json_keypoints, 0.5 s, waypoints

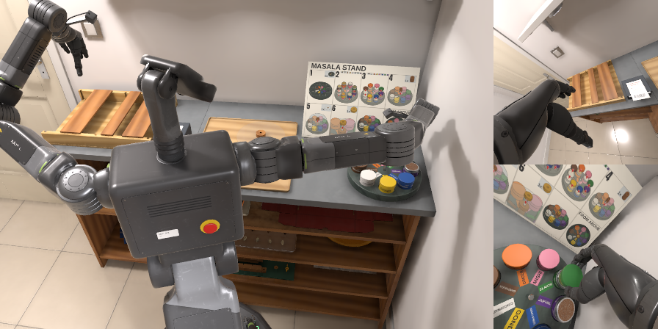R 271 -789 107, -5 3 -100, 90 -43 -6, 44, tips 15 16 124, 24 75 125, 6 75 125, -10 43 56, -22 42 51. L 493 241 466, 1 0 -100, -100 2 -1, 96, tips 15 12 123, 21 -106 124, 4 -106 125, -13 -107 122, -28 -104 102. Base. Camera -759 -55 1053, 74 -12 -66, -20 -98 -5
{"right": {"points": [276.7, -792.3, 227.0, 241.6, -775.1, 109.1, 299.5, -802.7, 105.3], "thumb": [14.8, 16.1, 124.3], "index": [24.2, 75.4, 125.5], "middle": [5.7, 75.2, 124.7], "ring": [-10.0, 43.2, 55.8], "little": [-22.0, 41.9, 51.1]}, "left": {"points": [492.3, 241.3, 585.9, 435.0, 242.4, 465.6, 550.9, 240.1, 466.2], "thumb": [15.1, 12.0, 123.1], "index": [21.1, -105.7, 124.2], "middle": [4.0, -106.2, 125.3], "ring": [-12.5, -106.9, 121.5], "little": [-28.1, -104.4, 102.2]}, "base": [0.0, 0.0, 0.000]}

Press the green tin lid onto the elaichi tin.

{"right": {"points": [276.0, -797.5, 205.6, 247.2, -783.7, 87.3, 291.8, -805.5, 84.4], "thumb": [19.0, 58.2, 109.9], "index": [21.7, 52.7, 119.9], "middle": [5.5, 55.8, 118.4], "ring": [-10.1, 43.5, 55.5], "little": [-21.6, 41.9, 51.2]}, "left": {"points": [492.5, 241.7, 585.7, 435.1, 242.8, 465.4, 551.1, 240.5, 466.0]}, "base": [-0.1, 0.0, 0.000]}
